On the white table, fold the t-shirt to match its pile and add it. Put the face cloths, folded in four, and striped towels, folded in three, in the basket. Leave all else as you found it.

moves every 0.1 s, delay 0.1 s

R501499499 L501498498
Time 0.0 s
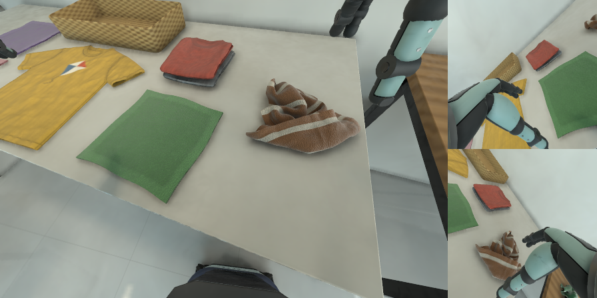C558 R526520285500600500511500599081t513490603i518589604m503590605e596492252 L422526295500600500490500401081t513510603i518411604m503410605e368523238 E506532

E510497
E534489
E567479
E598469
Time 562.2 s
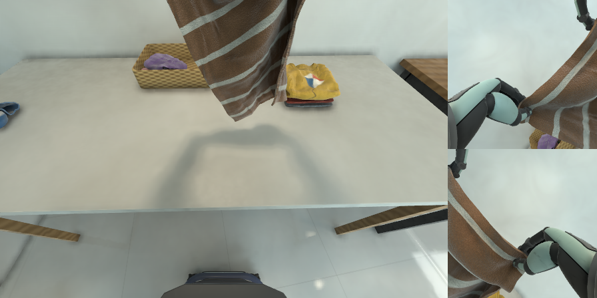C554 R527497335494585552490448585000t512534604i518545605m504546605e593513279 L475497336509585551485552416000t515463603i518452605m504455603e407512280 E500534

hold
hold
hold
hold
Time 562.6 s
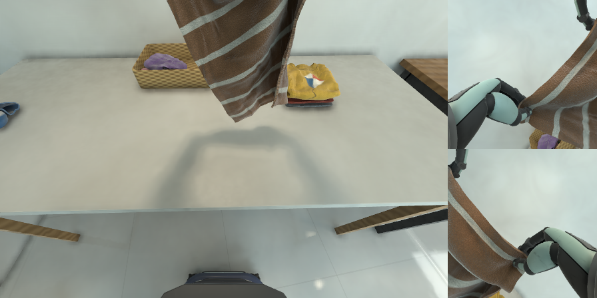C554 R527497335494585552490448585000t512534604i518545605m504546605e593513279 L475497336509585551485552416000t515463603i518452605m504455603e407512280 E500534

hold
R499498505 L499498504
R498498512501500500500 L498498511501500500500
R497499520 L497499519501499500500
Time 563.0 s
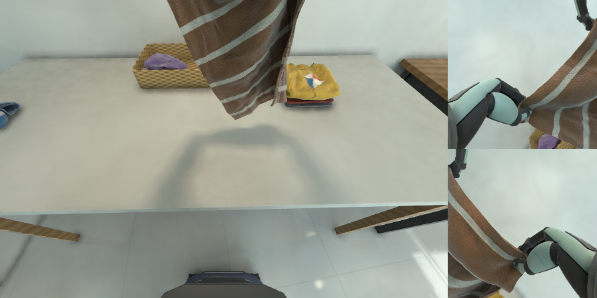C554 R527497337494585552490448585000t512534604i518545605m504546605e592514279 L475497337509585551485552416000t515463603i518452605m504455603e407513281 E500534

R496499526502500500500 L496499525502499500500
R496499532 L496499530502499500500
R496499534503500501500 L496499533502499499500
R497499534 L496499533503499499500
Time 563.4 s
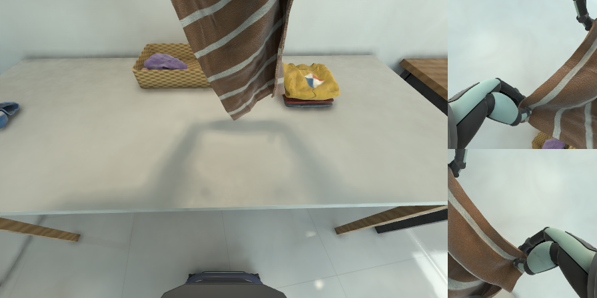C554 R525497350494584553490446584000t512534604i518545605m504546605e585517284 L474497350509584553486554417000t515463603i518452605m504455603e411516284 E500534

R498499534503500500500 L497499533503499500500
R499503535 L499503534502499500500
R500509535 L500509534
R501518532 L500518532
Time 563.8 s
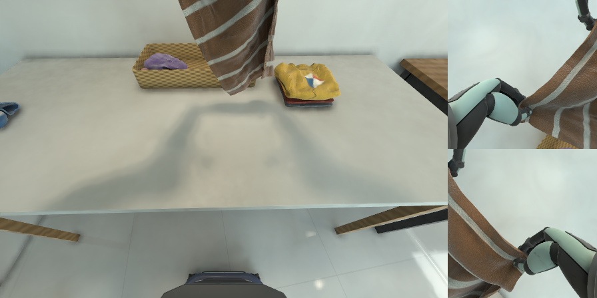C554 R524499366493583555490444582000t512534604i518545605m504546605e578520288 L473499366508583555488556418000t515463603i518452605m504455603e418519288 E500534

R500525526 L500525526
R499528512 L500527513
R500528499500500500500 L500529500500500500500
R501531490499500500500 L500532490499500500500
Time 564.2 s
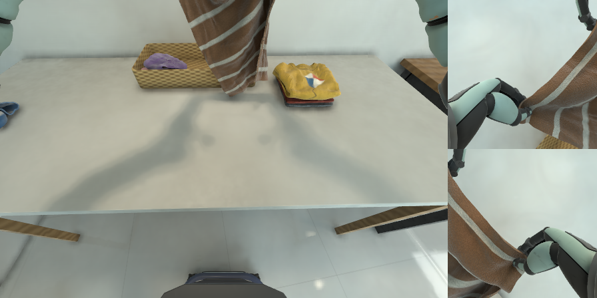C554 R524511375493583556490444582000t512534604i518545605m504546605e578527289 L473511375508583555488556418000t515463603i518452605m504455603e417526289 E500534

R500534486498500500500 L500534486498500500500e484518498
R500536484497500500500e516518497 L501535484497500500500
R500536483 L500535483
R501532482497500500500 L500533482498500501500
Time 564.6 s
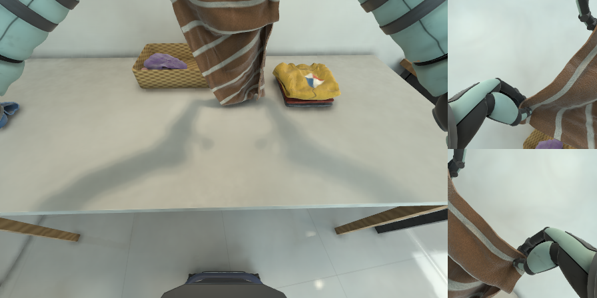C554 R524525371493584554490446584000t512534604i518545605m504546605e584534289 L473524371508584553488554417000t515463603i518452605m504455603e411532289 E500534

R500530481 L500531481497500501500
R500529479497500499500 L500529479496500501500
R500528476496500499500 L500528476496500500500
R500526474496500500500 L500527474497500500500
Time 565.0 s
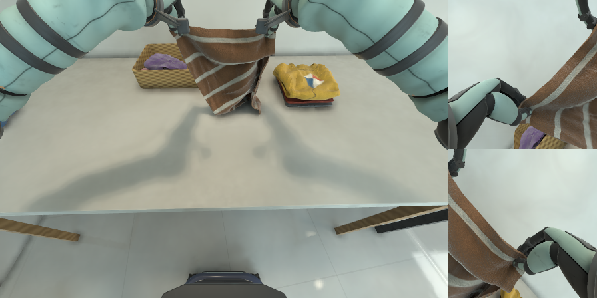C554 R524541361494586550489449586000t512534604i518545605m504546605e592542286 L473541361507587550487550414000t515463603i518452605m504455603e403541286 E500534

R500526473497500500500t503519492 L500526473497500501500
R500525472497500499500 L501525472496500501500
R500524471496500499500e510507494 L501525471496500500500
R500524472496500500500e509506494 L500524471497500500500
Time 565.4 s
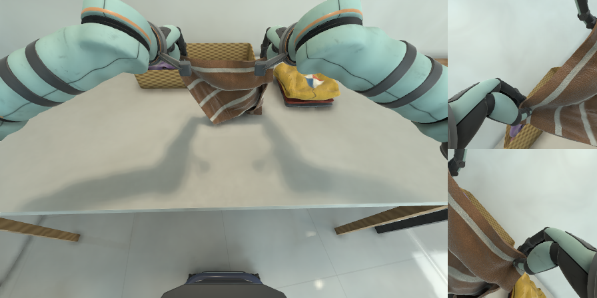C554 R524553349494588546489453588000t512535604i518545605m504546605e598547283 L473553349507589546487546412000t515464603i518452605m504455603e398546283 E500534

R500523471497500500500 L500523471497500501500
R500522471498500499500 L501522471497500501500e493506495
R500522471498500499500 L501522471
R500521470498500500500 L500521470498500500500
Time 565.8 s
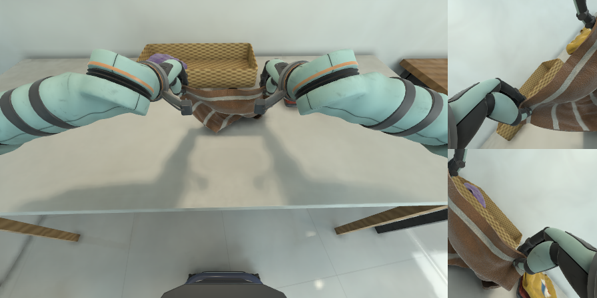C554 R524565337495590543489456589000t512535604i518545605m504546605e601551280 L473565337506590543487543411000t515464603i518452605m504455603e395549281 E500534

R500521469498500500500 L500521469
R500521469498500500500 L500520469498500500500
R500520469498500499500 L501519469498500501500
R500516471498500499500 L501517471498500501500
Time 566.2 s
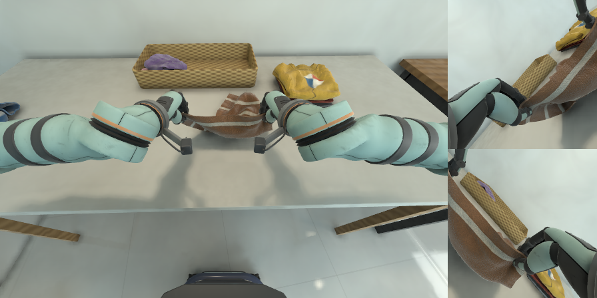C554 R524575324495591541489458590000t512535604i518545605m504546605e604556278 L473574324506591541487541410000t515464603i518452605m504455603e393554279 E500534

R500514474498500500500 L500514474
R500510480 L500510480498500500500e500504499
R500505486 L501506486
R500502492
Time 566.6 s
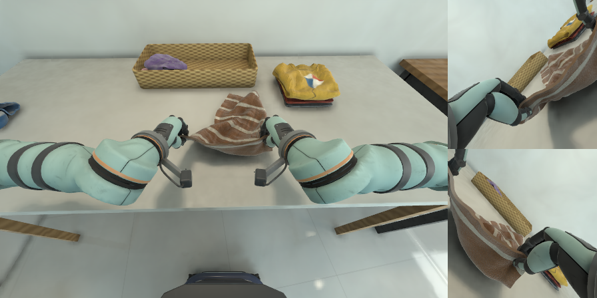C554 R525581314495592540489460591000t512535604i518545605m504546605e604559277 L473581314506592539487539409000t515464603i518452605m504455603e393556278 E500534

R499500497499500500500e499497502 L500499497
Re499496502
Ri498488495
hold
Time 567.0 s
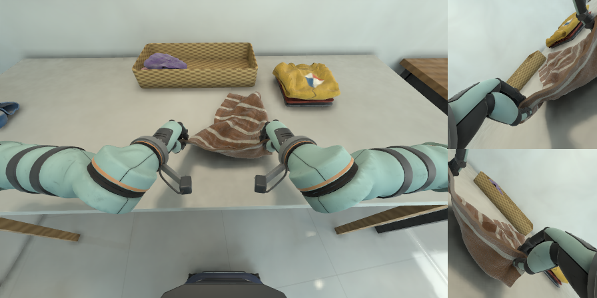C554 R524581312495592539489461591000t512535604i518545605m504546605e604558277 L473581312506592538487539409000t515464603i518452605m504455603e393556278 E500534

hold
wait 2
R500500499 L500500499
R500502499501500500500 L500501499
R500503498 L501503499
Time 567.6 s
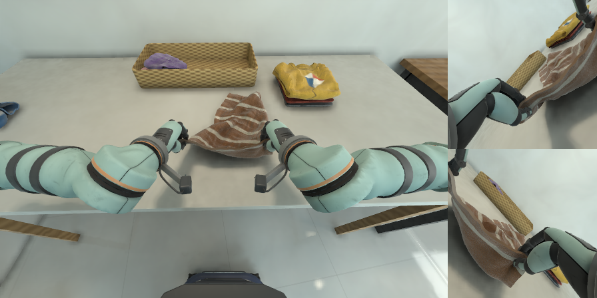C554 R524581313495592539489461591000t512535604i517545605m504546605e604558277 L473581312506592538487539409000t515464603i518452605m504455603e393556278 E500534

R500504498502500500500 L501504499
R500505498503501500500 L500504499
R500506498e499514497 L500504498
R500504499502500500500e500513496 L500503498
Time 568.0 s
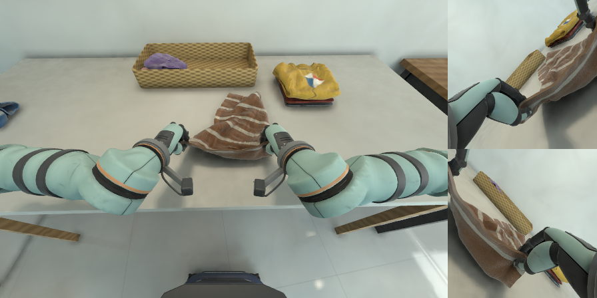C554 R525584312495591542489458590000t512535604i517545605m503546605e603563276 L473584313506592538487539409000t515464603i518452605m504455603e393559278 E500534

R500502499e500508497 L500501499
hold
R499499499 L500499499
hold
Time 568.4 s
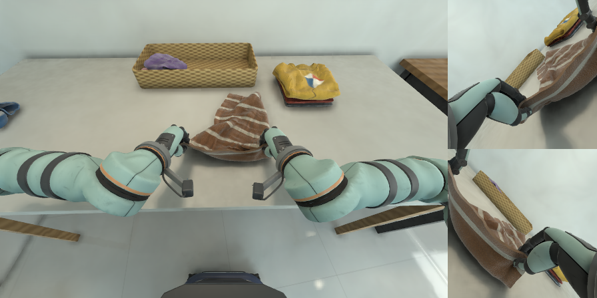C554 R524586313495590543489457589000t512535604i517545605m503546605e603565276 L473585313506592538487539409000t515464603i518452605m504455603e392559278 E500534

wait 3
R500498500
R500497501t503515494i500490496m500495498
R500497501t502504498i500498498m500500499
R500497501t501497500i500502500m500502500
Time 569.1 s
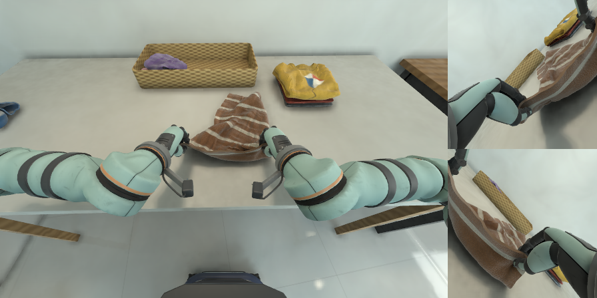C554 R524585313495590543489457589000t512535604i518545605m503546605e603565276 L473585313506592538487539409000t515464603i518452605m504455603e393559278 E500534

R499497502t501490500i500509500m500508500
R499497502t501493501i500505501m500503501
R500497502t500491501i500510500m501508501
R500497501t500496500i499506500m501505500
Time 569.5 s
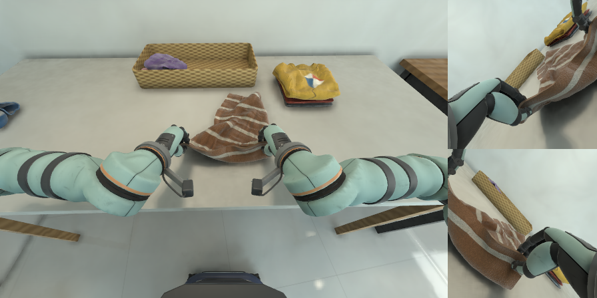C554 R524585315495590543489457589012t513527604i518552606m503552606e603564276 L473585313506592538487539409000t515464603i518452605m504455603e393559278 E500534

R499497501t500493500i499511499m501510499
R499497501i499510499m501508499
Rm500507499
Rt500498500m500503500
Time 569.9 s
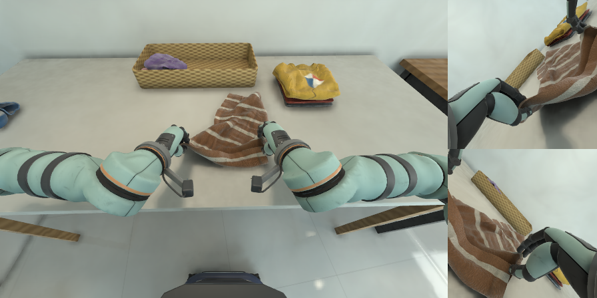C554 R524584315495590543489457589028t513521604i518562605m504562605e603564276 L473585313506592538487539409000t515464603i518452605m504455603e393559278 E500534

R500498499m501500500
Ri499499500m501498500
Ri500498501m500497500
Ri500498501m500496500
Ri500498501m500496500
Ri500498500
Ri500498500m500497500
Rm500497500
Ri499499500
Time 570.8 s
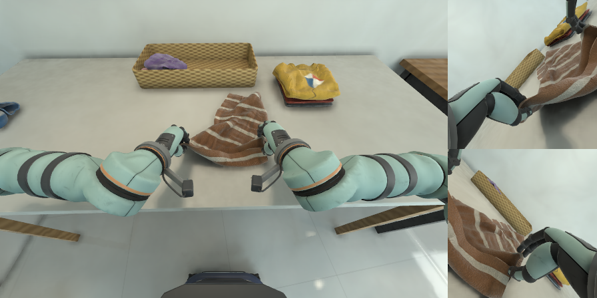C554 R524584316495590543489457589028t513519604i518560605m503560605e603564276 L473585313506592538487539409000t515464603i518452605m504455603e393559278 E500534

hold
R500498500m501499500
R500498501
R500498503
R500498506500499500500i500500501
R500497508m500501500
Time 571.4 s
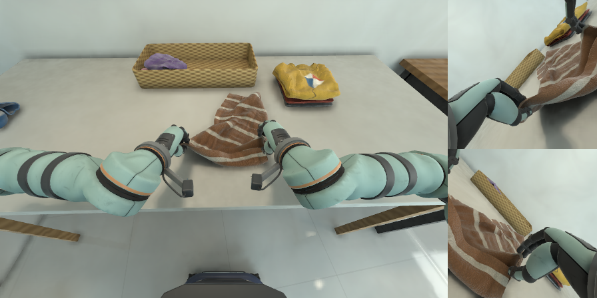C554 R524584317495590543489457590027t513519604i517559605m504559605e604563276 L473585313506592538487539409000t515464603i518452605m504455603e393559278 E500534

R500497508
R499497507501500501500
R499498505
R500498502500500500500i500501499
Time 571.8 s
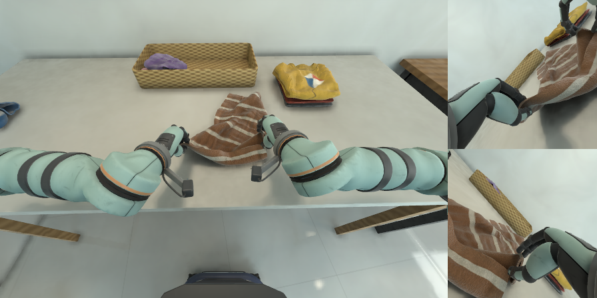C554 R524583321494590543489456589028t513519604i517559606m504560605e604563276 L473585313506592538487539409000t515464603i518452605m504455603e393559278 E500534

hold
R500498500
hold
hold
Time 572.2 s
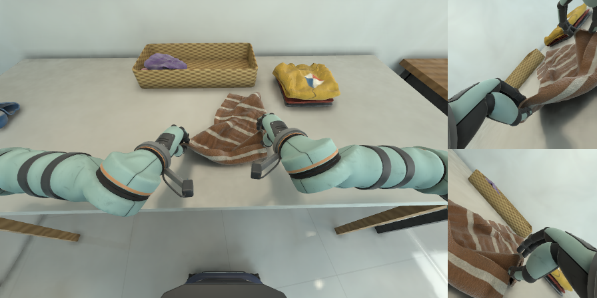C554 R524583322494590543489456589028t513519604i518560605m504560605e604563276 L473585313506592538487539409000t515464603i518452605m504455603e393559278 E500534

hold
Rt500499500
Rt500494501i499506502m500494496
Rt500485502i498517502m500484485
Rt500476500i496524499m501478468
Rt500477498i496521497m502486467
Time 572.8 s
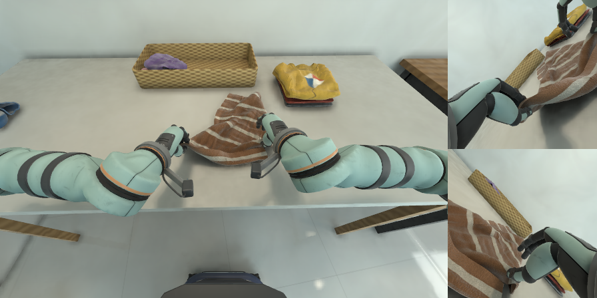C554 R524583322494590543489456589038t512509606i516572607m503547595e604563276 L473585313506592538487539409000t515464603i518452605m504455603e393559278 E500534

Rt500485497m501495478
Rm500498490
Rm500499494
hold
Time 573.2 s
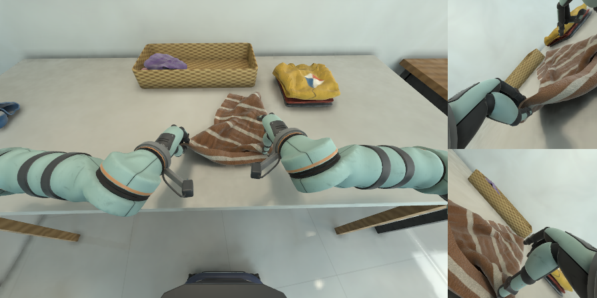C554 R524583322494590543489456589059t512491604i513587604m505537566e604563276 L473585313506592538487539409000t515464603i518452605m504455603e393559278 E500534

hold
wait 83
Rm500500501
Ri502502500m500502513
Ri504502500m499516533
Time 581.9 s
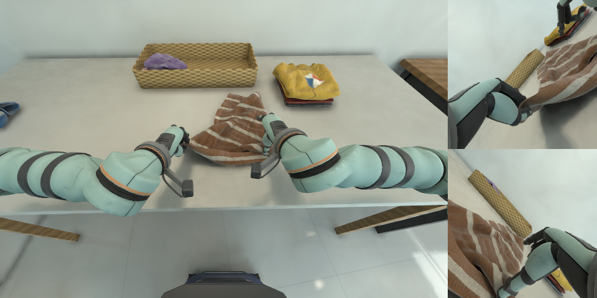C554 R524583322494590543489456589060t512490603i513588604m505536566e604563276 L473585313506592538487539409000t515464603i518452605m504455603e393559278 E500534

Ri504501500m498536539
Ri503500500m499545527
Rm500535511
Rm500522501
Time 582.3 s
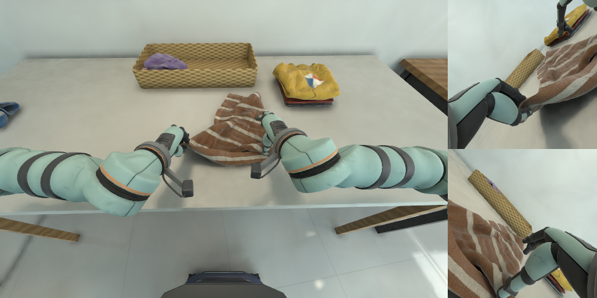C554 R524583322494590543489456589081t512490603i517587605m503579606e604563276 L473585313506592538487539409000t515464603i518452605m504455603e393559278 E500534

hold
Rt500501500i500502499m500503499
R500498497
R500498496499500500500t500503501i500501500
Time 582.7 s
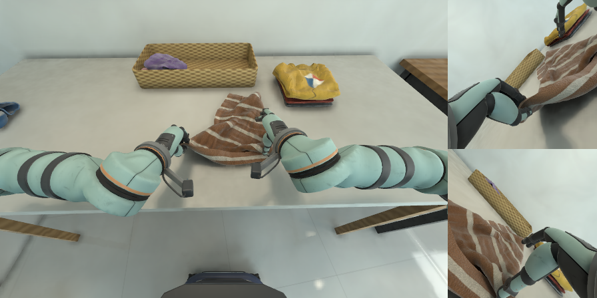C554 R524583321494590543489456589081t512491603i517585606m503588605e604563276 L473585313506592538487539409000t515464603i518452605m504455603e393559278 E500534

R499497495497501500500t500504502
R499497493496501500500m500499500
R499497492495501499500t500505500i500497500m500495500
R499496491494502499500t500505500i500495500m500494500
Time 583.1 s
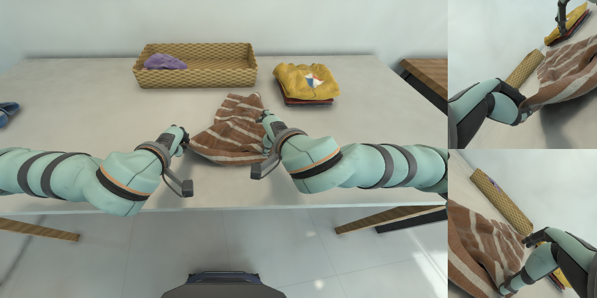C554 R524583319496592538490462592077t513495605i517585606m503586605e603562278 L473585313506592538487539409000t515464603i518452605m504455603e393559278 E500534

R498496490494502499500t500504500
R498497490494502499500t500505500i500496500m500494500
R498497491494502500500t500505500i500496500
R499497492494502500500t500505500i500495500m500494500
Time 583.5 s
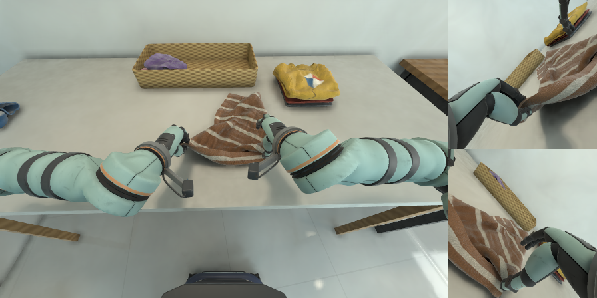C554 R523582315497596530492470595065t513502605i517579606m503579605e600559280 L473585313506592538487539409000t515464603i518452605m504455603e393559278 E500534

R499498492494502499500t500505500i500491500m500491500
R499498492494502499500t500505500i500495500m500494500
R499499492494502500500t500504500i500496500m500495500
R498500492494502500500t500504500i500496500m500495500
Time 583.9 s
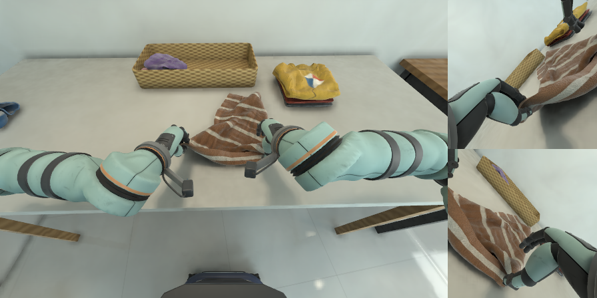C554 R523582311499598521495479598052t513507605i517572605m504571605e599556282 L473585313506592538487539409000t515464603i518452605m504455603e393559278 E500534

R498503492494502500500t500504500m500495500
R499505492494502499500t500504500i500495500m500495500
R499508493494502499500t500504500i500495500m500495500
R498509494494502500500t500504500i500495500m500496500
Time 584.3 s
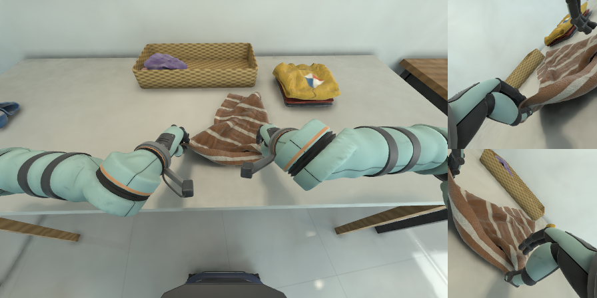C554 R522585308500599512498488599041t513511605i517566606m504565605e597555283 L473585313506592538487539409000t515464603i518452605m504455603e393559278 E500534

R499511495495501500500t500504500
R500513497496501500500t500501500
R500513499t500507499i500495499m500497499
R500512500t500502500i501499500m500499500
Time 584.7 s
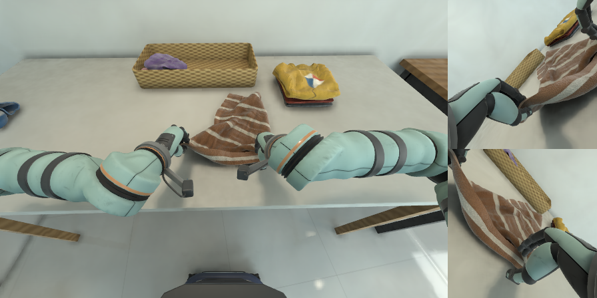C554 R522591307500600505500495600034t513515604i517562605m504562605e596558283 L473585313506592538487539409000t515464603i518452605m504455603e393559278 E500534

R500508503
R500503508i500502500m500501500
R500500509
R500498508500500500500
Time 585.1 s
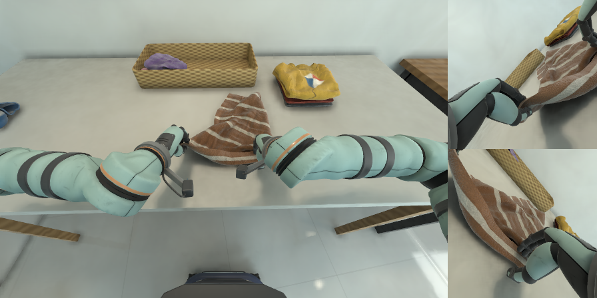C554 R522594310500600505500495600033t513516605i518562605m504562605e597561282 L473585313506592538487539409000t515464603i518452605m504455603e393559278 E500534

R500498504
R500498501
hold
hold
R500501498
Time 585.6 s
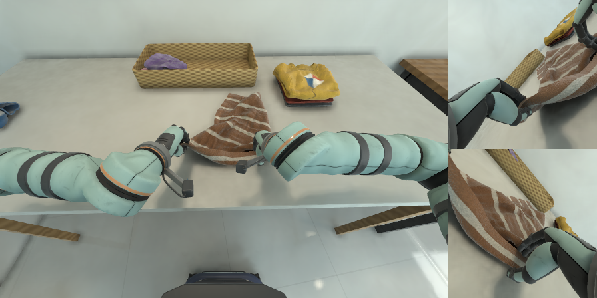C554 R522594312500600505500495600033t513516605i517562605m504562605e596561282 L473585313506592538487539409000t515464603i518452605m504455603e393559278 E500534

R499504498499500500500
R499504498
R500504498
hold
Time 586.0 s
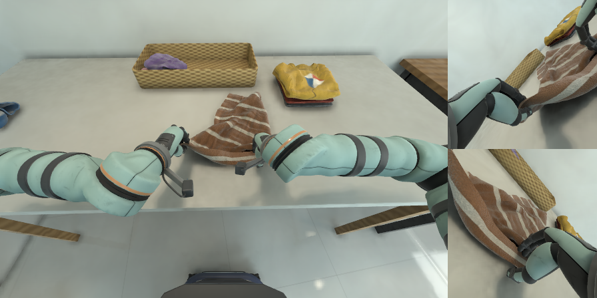C554 R522596311500600505500495600033t513516605i517563605m504562605e596562282 L473585313506592538487539409000t515464603i518452605m504455603e393559278 E500534

Rm500500501
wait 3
Ri501499501
hold
hold
Rt500503500i500497500m500499500
R500500499t501508499i500494499m500497500
Rt500501500i500497499m500499500
